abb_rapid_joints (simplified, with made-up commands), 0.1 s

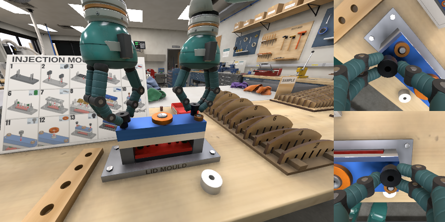R joints 93 35 -68 85 -89 93 -41, 476 -25 989, 0 1 -100, 35 -94 -1, 16, tips 0 -18 145, 12 17 146, -12 14 146. L joints 95 58 -77 114 -83 85 49, 398 127 991, 1 0 -100, 89 -46 0, 17, tips 0 17 145, 12 -16 146, -12 -18 146. Torso joints 484. Base. Head 7 22. Camera 200 12 1079, 92 11 -37, 12 -99 0
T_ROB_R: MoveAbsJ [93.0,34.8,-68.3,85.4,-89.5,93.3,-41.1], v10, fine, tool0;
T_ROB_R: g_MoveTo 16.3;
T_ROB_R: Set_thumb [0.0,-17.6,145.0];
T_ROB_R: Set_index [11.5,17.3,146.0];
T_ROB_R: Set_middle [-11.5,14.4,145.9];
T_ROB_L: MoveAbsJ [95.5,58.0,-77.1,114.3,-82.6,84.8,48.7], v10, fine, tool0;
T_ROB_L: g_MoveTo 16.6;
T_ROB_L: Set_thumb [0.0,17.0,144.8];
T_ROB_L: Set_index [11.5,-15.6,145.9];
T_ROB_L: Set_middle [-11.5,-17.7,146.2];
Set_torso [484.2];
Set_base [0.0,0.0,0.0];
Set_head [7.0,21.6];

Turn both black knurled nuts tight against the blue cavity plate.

T_ROB_R: MoveAbsJ [93.2,34.6,-68.4,84.9,-89.7,93.2,-13.9], v30, fine, tool0;
T_ROB_R: g_MoveTo 1.4;
T_ROB_R: Set_thumb [0.0,9.8,130.5];
T_ROB_R: Set_index [11.5,-3.9,137.1];
T_ROB_R: Set_middle [-11.5,-4.7,137.4];
T_ROB_L: MoveAbsJ [94.3,57.7,-75.6,114.4,-83.3,86.0,23.2], v60, fine, tool0;
T_ROB_L: g_MoveTo 1.6;
T_ROB_L: Set_thumb [0.0,-6.0,133.2];
T_ROB_L: Set_index [11.5,1.4,138.9];
T_ROB_L: Set_middle [-11.5,1.2,138.7];
